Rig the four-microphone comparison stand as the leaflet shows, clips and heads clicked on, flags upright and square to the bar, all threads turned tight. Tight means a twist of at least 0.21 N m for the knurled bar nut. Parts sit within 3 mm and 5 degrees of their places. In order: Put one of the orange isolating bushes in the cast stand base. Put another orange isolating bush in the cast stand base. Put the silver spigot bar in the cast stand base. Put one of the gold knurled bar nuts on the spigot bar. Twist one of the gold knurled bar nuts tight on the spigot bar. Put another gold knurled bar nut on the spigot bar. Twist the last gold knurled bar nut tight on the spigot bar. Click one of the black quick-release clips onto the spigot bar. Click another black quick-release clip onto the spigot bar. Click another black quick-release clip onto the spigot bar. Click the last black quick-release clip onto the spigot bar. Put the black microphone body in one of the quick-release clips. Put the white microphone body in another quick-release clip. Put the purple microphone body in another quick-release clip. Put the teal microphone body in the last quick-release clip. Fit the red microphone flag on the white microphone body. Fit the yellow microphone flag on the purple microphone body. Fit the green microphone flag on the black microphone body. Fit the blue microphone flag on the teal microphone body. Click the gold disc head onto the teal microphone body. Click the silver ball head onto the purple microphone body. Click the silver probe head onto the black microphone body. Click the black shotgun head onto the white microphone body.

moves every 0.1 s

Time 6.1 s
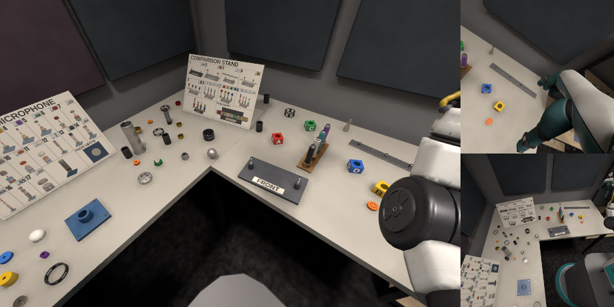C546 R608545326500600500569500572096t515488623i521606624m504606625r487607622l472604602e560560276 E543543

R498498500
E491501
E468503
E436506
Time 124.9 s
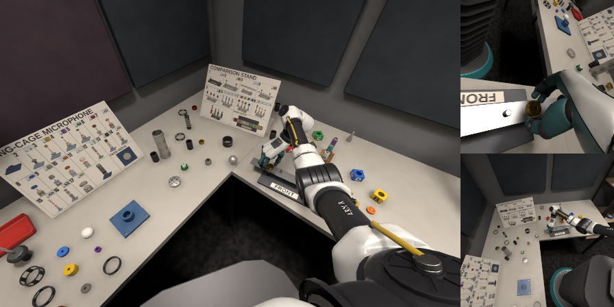C549 R542664377500600500408500462036t515521625i523572625m506573626r490540566l479540559e552601313 E482548

hold
hold
Rt500506500i500496501m500494500
R499498498
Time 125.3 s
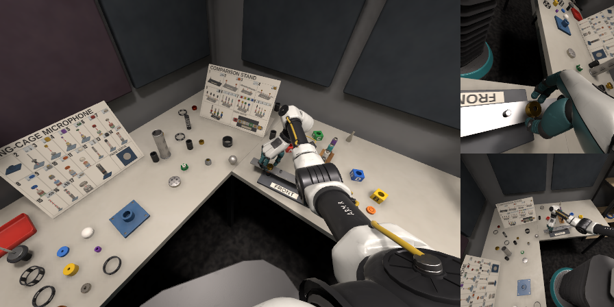C549 R542664377500600500408500462031t515524625i523571626m506570626r490540566l479540559e552601314 E482548

Rt500506500i500496500m500494500
Rt500505500i500493500m500494500
Rt500500499i500493500m500494500
Rm500497500
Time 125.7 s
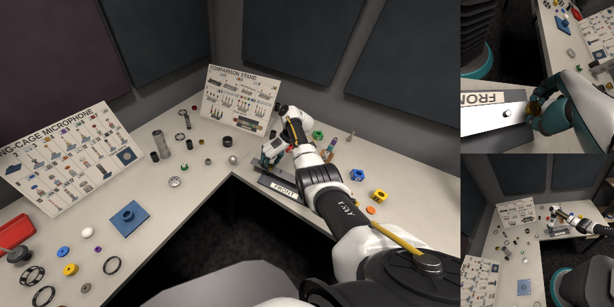C549 R542664377500600500408500462023t515526625i524564626m506564626r490540566l479540559e552601314 E482548

Rt501504499i500498499m500497499
Rt501513497i500496498m500495497r500500498l500500499
Rt502519496i499494498m500493497r500500497l500500497
Ri499493498m500492497
R500498498500507500500m500492497r500500497
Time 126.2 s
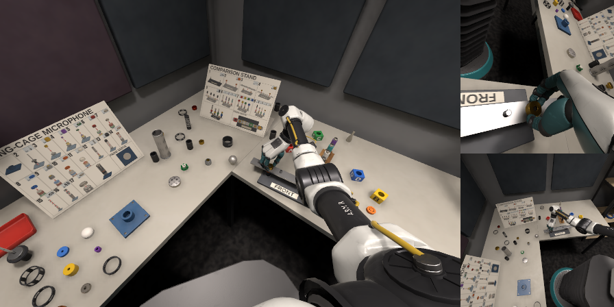C549 R542664377500600500408500462020t515529624i524564626m506564626r490540564l479540557e552601313 E482548

R499498498500520499500m500491496r500500497l501501498
R500498498500535499500l501501498
R500498498501547500500t502517495i498491497m499490496r500500497l500501498
R500498498501553501500l500500498
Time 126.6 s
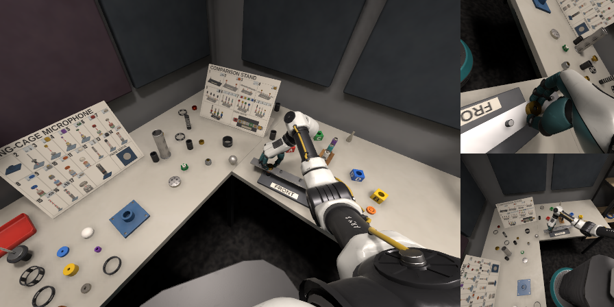C549 R543664377501600500400501500020t515529624i524564626m507564626r490540561l479541555e561611302 E482548

R499498498501555501500r500501497l500500498
R499498498500556501500l500500498
R499498498500555500500
R499498499501556500500t503517495r499501498l500501498
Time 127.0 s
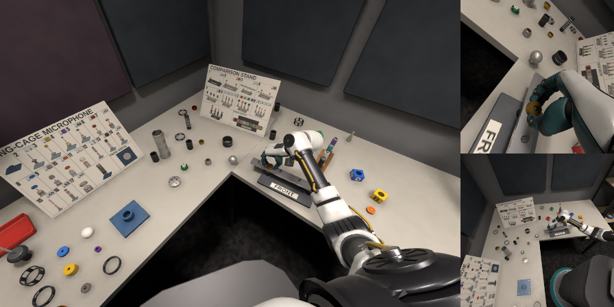C549 R542664377500600499425501566020t514529624i523564625m506565626r490541558l479541552e568621284 E482548

R500498499501556500500
R500498498501558500500
R500498498500560499500r500501499
R500498499500561499500
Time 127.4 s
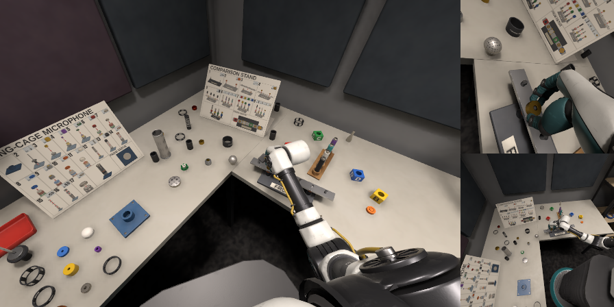C549 R542664377499600500491500600020t515530624i524565626m506565626r490542556l478542551e556629275 E482548

R500498499500561499500
R500498498500561498500
R500498498499561498500
R500498498499561499500
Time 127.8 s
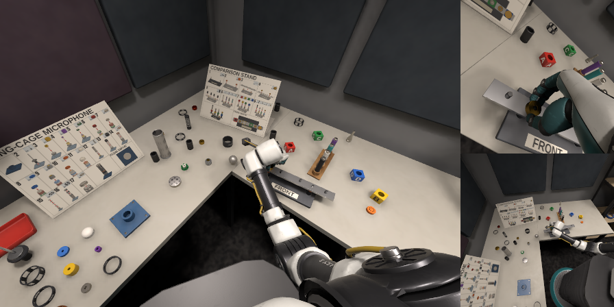C549 R542664378499600500565500576020t515530624i524564626m506565626r490543556l478542551e537629279 E482548

R501498498499559499500
R501497498499557499500
R500497498499552499500
R500497499499547499500
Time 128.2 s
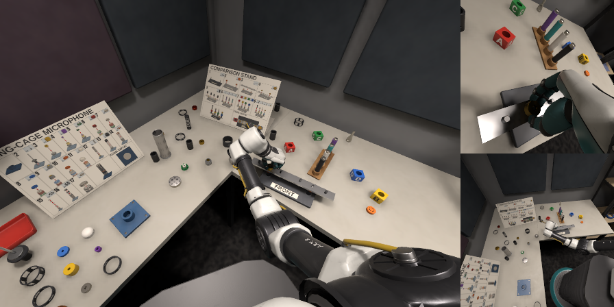C549 R543664377499600500599501513019t510529624i524564625m506563625r490543556l478542551e527620294 E482548

R499497499500541499500t509517495i498490497m500492497
R499497500500535500500t510517495m500495498
R499497500500523500500
Rt513517495i498490497
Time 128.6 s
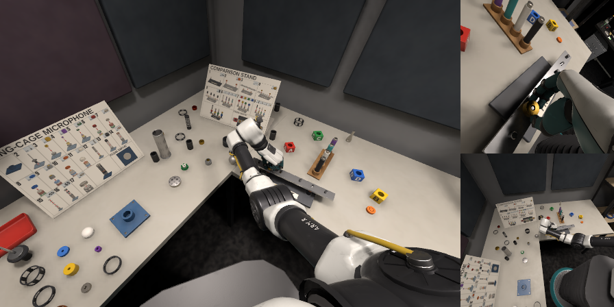C549 R543664377500600500594500467015t508531623i524563625m506559624r490543556l478542551e524610305 E482548

R500497502500503500500
Rt514516495m500498499
hold
Rt515516495i498489496
R501496502t509509498i499493498m500499500
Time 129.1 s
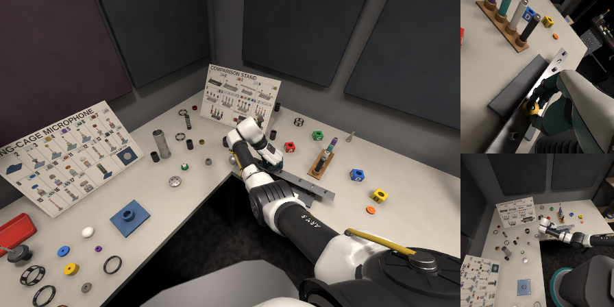C549 R543664377501600499594499465015t509532623i524564625m506559624r490543556l478542551e524609306 E482548

R501496502501499500500t501501500i500499500
R501495503501497500500t500498500i500502500m500502500
R500494503501494501500t500497500i500504500m500504500
R499494502501484501500t503493500i500508500m500510500r500499501l500499501
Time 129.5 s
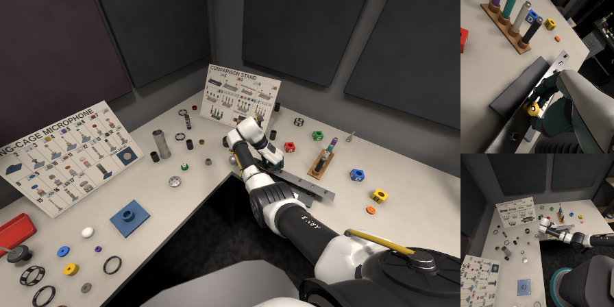C549 R543663377500600500595500469022t507528623i524567625m506563624r490543556l478542551e524610305 E482548

R499495501501465501500t506491500m500512500r500497503
R499498498500448500500t508492501m500511501r500498506l501498505
R499498497500439499500t505497501m500505501l501499504
R499499497501442499500
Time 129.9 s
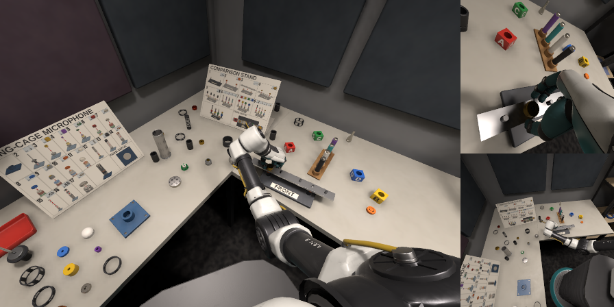C549 R543663377500600499594500534038t515520624i524572626m506574625r490540561l479540555e528622292 E482548

R500500499501456499500m500499500r500500502l500500502
R500502500501472500500t500501500r500500502
R499501500500487500500r500500502l500500502
Rr500500502l500500502
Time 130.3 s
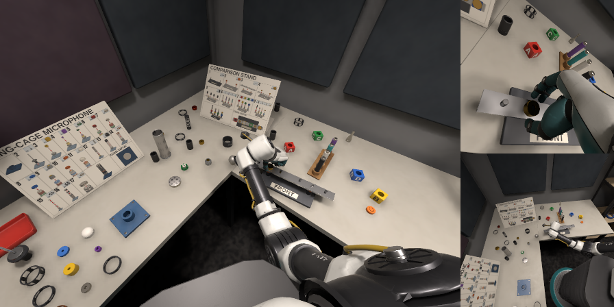C549 R543663378500600500577500564037t515521624i524572626m506573625r490540564l478540557e533627283 E482548

Rr500500502
Rr500500502l500500502
Rt500504500i500496500m500497500
Rt500505500i500494500m500496500
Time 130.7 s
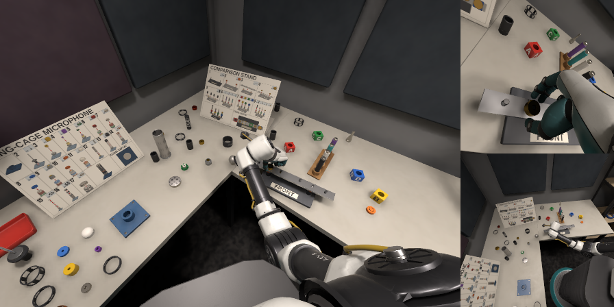C549 R543664377500600500577500564033t515523624i524570626m506571625r490540566l478540559e534627283 E482548

Rt500505500m500496500
Rt500504500i500494500m500496500
Rt500504500i500494500m500496500
Rt500504500i499499500m500496500
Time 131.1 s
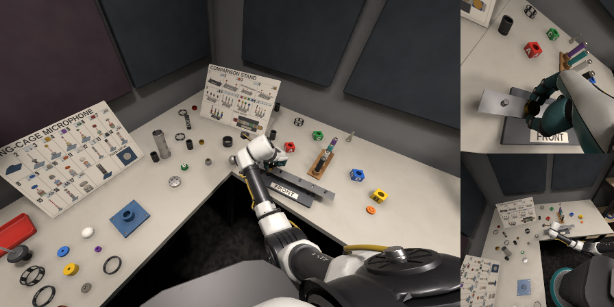C549 R543663377500600500577500563024t515527624i525566626m506566625r490540566l478540559e533627283 E482548

Rt500499500m500496500
Rt500499500m500496500
Rt500503499i500496499m500499500
Rt501515496i499490497m500495497r500500498l501500499
Rt502524492i498486496m500490495r500500497l501500497
R499498499t503525492i498486496m500489496
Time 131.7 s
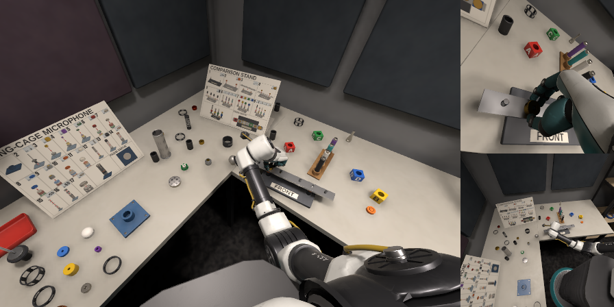C549 R542664377500600500577500563020t515530624i524565626m506563624r490540564l479540558e533627283 E482548

R499498499501501500500t503524492i498485496m500490496r500500497
R499498499501511500500i498485495r500500497l501500498
R499498499500524500500l501501498
R499498500500535500500r500500497l500500498
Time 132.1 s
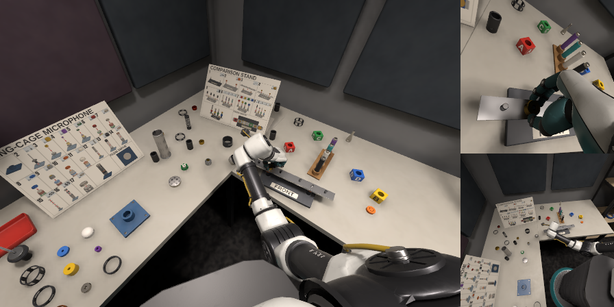C549 R542664378500600500588500547019t512530624i524564625m506563625r490540561l479540555e531626285 E482548

R500498500500540500500t506525491i497485495m499489495l500500498
R500498499500542500500t509527490m499488495r500501497l500500498
R500498498500543500500t512526490l500501498
R500498498500542500500t515526490r500501498l500501498
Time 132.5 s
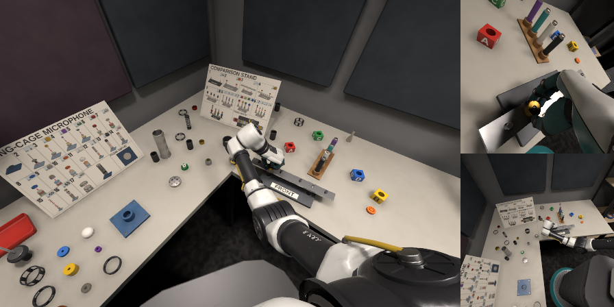C549 R543664377500600500600500495016t506532623i524563625m505562624r490541558l479541553e526618296 E482548

R500498498500539500500
R500497500500527500500t517525491i497485495m500492497r500501499l500501499
R500497501500513500500
Rt518525491i497483494m500495498r499501499
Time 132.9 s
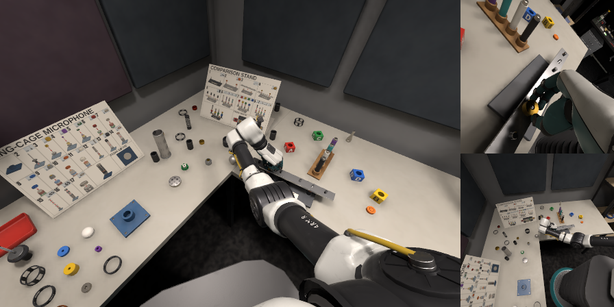C549 R542664377501600499594499465012t508533623i524564626m505557623r490542557l478542551e524610306 E482548

hold
R502497503
Rt510515495i498489496m500499499r500501500
Rt502503499i499498499m500499500r501500500
Rt500498500i500502500m500502500
R501497503t501497500i500504500m500504500
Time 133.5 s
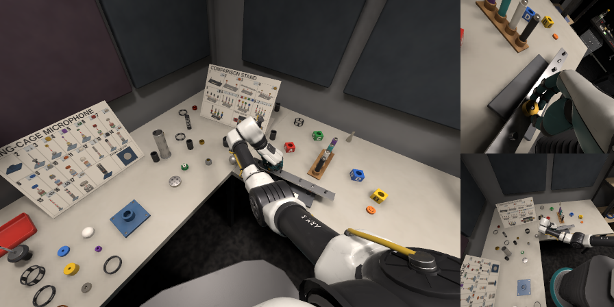C549 R543664377501600499593499465015t507531623i524565625m505557623r490542556l478542551e525609306 E482548

Rt503492500i500508500m500510501r500499502l500499501
Rt506488501i500510500m501516502r500497503l500500503
Rt508487501i500506500m501517502r499499506l500499504
Rt505493501m501509501
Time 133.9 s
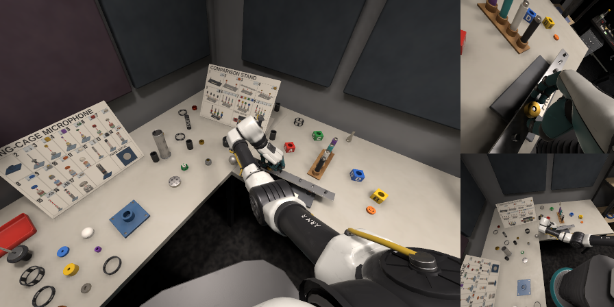C549 R543663377501600500594500465039t513520624i524575626m506573624r490540560l478541554e524609306 E482548

Rt502499501m500502501r500500503l501497504
Rr500500502l501498503
Rt500502500r500500502l501499503
Rm500499500r500500502
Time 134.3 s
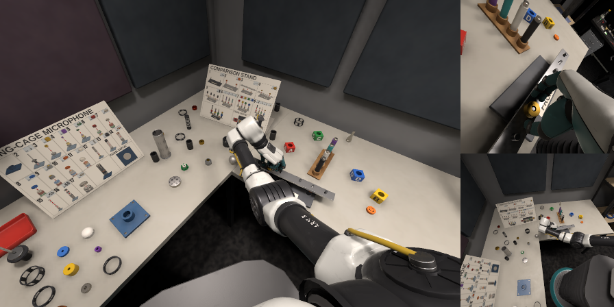C549 R543663377501600500594500465041t515519625i524575626m506575625r490540564l479539558e524609306 E482548

R500497499500498500500m501499500r500500502l500500502
R499491499500496500500r500500502
R499485499500492500500
R499479499500486500500
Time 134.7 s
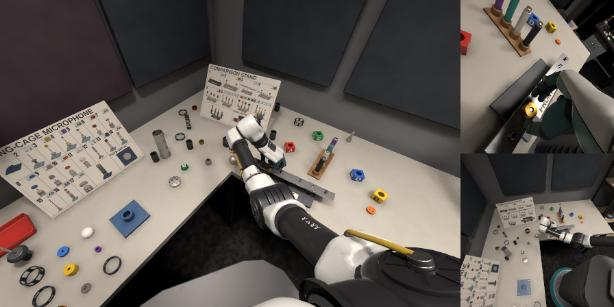C549 R543660377500600500596500472040t515519624i524575626m507574625r490540566l479539560e524611305 E482548

R500481499500478500500
R500488498500467500500
R499495498500458500500
R499498498500454500500
